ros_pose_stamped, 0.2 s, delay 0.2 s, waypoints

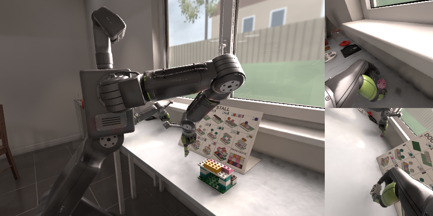R 378 -34 821, 2 -1 -100, 48 88 0, 15, tips 16 26 124, 15 67 125, 6 45 62, -10 43 56, -22 42 51. L 522 496 801, 50 -7 -87, -13 -99 0, 30, tips 15 -16 124, 15 -78 126, 6 -44 74, -10 -40 66, -21 -39 60. Base. Camera -19 -738 1234, 35 91 -22, 93 -37 -3
right_pose: {position: {x: 0.3778, y: -0.0338, z: 0.8206}, orientation: {x: 0.246, y: 0.969, z: -0.002, w: 0.012}}
right_gripper: {position: 0.0154}
right_thumb: {thumb_x: 0.0155, thumb_y: 0.0257, thumb_z: 0.1242}
right_index: {index_x: 0.0148, index_y: 0.0667, index_z: 0.1250}
right_middle: {middle_x: 0.0063, middle_y: 0.0455, middle_z: 0.0624}
right_ring: {ring_x: -0.0102, ring_y: 0.0425, ring_z: 0.0557}
right_little: {little_x: -0.0218, little_y: 0.0415, little_z: 0.0511}
left_pose: {position: {x: 0.5219, y: 0.4957, z: 0.8013}, orientation: {x: 0.964, y: -0.064, z: 0.258, w: 0.017}}
left_gripper: {position: 0.0302}
left_thumb: {thumb_x: 0.0153, thumb_y: -0.0156, thumb_z: 0.1243}
left_index: {index_x: 0.0150, index_y: -0.0780, index_z: 0.1255}
left_middle: {middle_x: 0.0063, middle_y: -0.0436, middle_z: 0.0740}
left_ring: {ring_x: -0.0102, ring_y: -0.0404, ring_z: 0.0657}
left_little: {little_x: -0.0212, little_y: -0.0390, little_z: 0.0596}
base: {forward: 0.0000, left: 0.0000, turn_left: 0.000}

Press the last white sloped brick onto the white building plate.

right_pose: {position: {x: 0.3806, y: -0.0395, z: 0.8217}, orientation: {x: 0.098, y: 0.979, z: -0.018, w: 0.177}}
right_gripper: {position: 0.0007}
right_thumb: {thumb_x: 0.0164, thumb_y: 0.0418, thumb_z: 0.1201}
right_index: {index_x: 0.0180, index_y: 0.0513, index_z: 0.1209}
right_middle: {middle_x: 0.0063, middle_y: 0.0446, middle_z: 0.0632}
right_ring: {ring_x: -0.0101, ring_y: 0.0416, ring_z: 0.0565}
right_little: {little_x: -0.0212, little_y: 0.0409, little_z: 0.0512}
left_pose: {position: {x: 0.5219, y: 0.4955, z: 0.8014}, orientation: {x: 0.964, y: -0.068, z: 0.255, w: 0.020}}
left_gripper: {position: 0.0296}
left_thumb: {thumb_x: 0.0154, thumb_y: -0.0156, thumb_z: 0.1243}
left_index: {index_x: 0.0149, index_y: -0.0783, index_z: 0.1255}
left_middle: {middle_x: 0.0063, middle_y: -0.0439, middle_z: 0.0733}
left_ring: {ring_x: -0.0102, ring_y: -0.0403, ring_z: 0.0651}
left_little: {little_x: -0.0208, little_y: -0.0390, little_z: 0.0596}
base: {forward: 0.0000, left: -0.0001, turn_left: 0.000}
